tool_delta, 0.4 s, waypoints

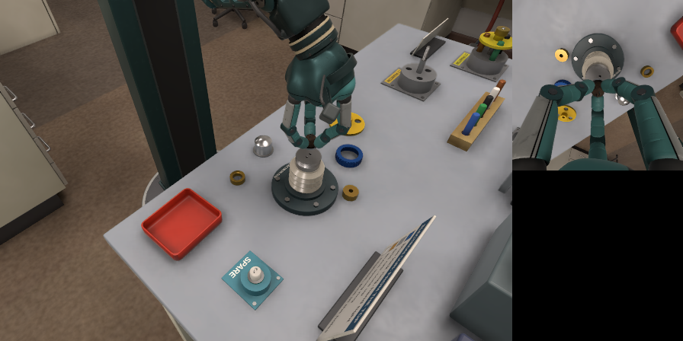R 82 381 414, 0 100 0, -87 0 50, 11, tips 0 -14 152, 12 7 152, -12 7 152. Base. Camera 516, -2 74 67, 100 2 0

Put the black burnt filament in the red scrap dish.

R500500465500500500489t500515492i483490489m518489488 B500500500
